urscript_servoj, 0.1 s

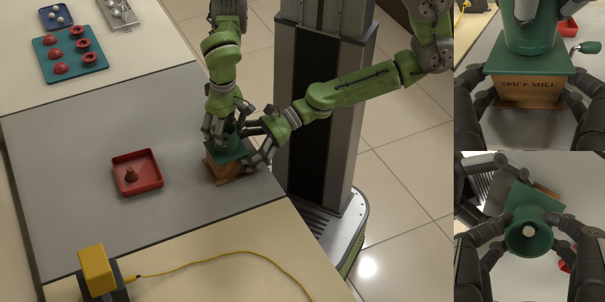R joints -26 -29 58 86 114 156 149, 367 -53 944, -1 0 -100, 99 -16 -1, 36, tips 19 -26 146, 18 25 146, -18 27 146, -18 -27 145. L joints -54 -38 7 103 94 19 -8, 341 -35 862, 76 -55 -34, -59 -81 -1, 77, tips 18 46 146, 18 -47 146, -18 -47 146, -18 46 146. Torso joints 787. Base. Camera 1300 529 2002, -60 -37 -71, -50 87 -4
servoj([-0.4620, -0.5139, 1.0190, 1.5096, 1.9840, 2.7148, 2.6019]) # right
rq_move(183) # right
set_thumb([0.019, -0.026, 0.146]) # right
set_index([0.018, 0.025, 0.146]) # right
set_middle([-0.018, 0.027, 0.146]) # right
set_ring([-0.018, -0.027, 0.145]) # right
servoj([-0.9346, -0.6658, 0.1150, 1.8012, 1.6368, 0.3344, -0.1424]) # left
rq_move(99) # left
set_thumb([0.018, 0.046, 0.146]) # left
set_index([0.018, -0.047, 0.146]) # left
set_middle([-0.018, -0.047, 0.146]) # left
set_ring([-0.018, 0.046, 0.146]) # left
set_torso([0.787])
set_base([0.000, 0.000, 0.0000])

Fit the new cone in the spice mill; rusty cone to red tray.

servoj([-0.4652, -0.5049, 1.0041, 1.5156, 1.9679, 2.7248, 2.6519]) # right
rq_move(213) # right
set_thumb([0.018, 0.008, 0.130]) # right
set_index([0.020, -0.023, 0.118]) # right
set_middle([-0.016, -0.021, 0.119]) # right
set_ring([-0.016, 0.020, 0.120]) # right
servoj([-0.9335, -0.6690, 0.1188, 1.8026, 1.6478, 0.3355, -0.1465]) # left
rq_move(129) # left
set_thumb([0.018, 0.008, 0.138]) # left
set_index([0.017, 0.010, 0.126]) # left
set_middle([-0.019, 0.009, 0.125]) # left
set_ring([-0.019, -0.010, 0.127]) # left
